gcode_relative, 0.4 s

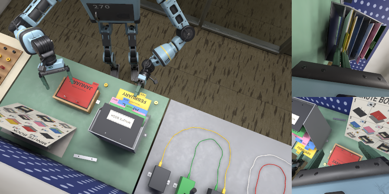R 594 -223 317, 57 15 -81, 26 -96 0, 110. L 564 149 67, 93 -37 -7, 7 -3 100, 4. Base. Camera 996 189 1324, -32 2 -95, 0 100 2

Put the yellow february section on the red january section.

T2 G91 G1 X-80.2 Y27.3 Z5.4 A0.0 B0.0 C0.0 S0.0
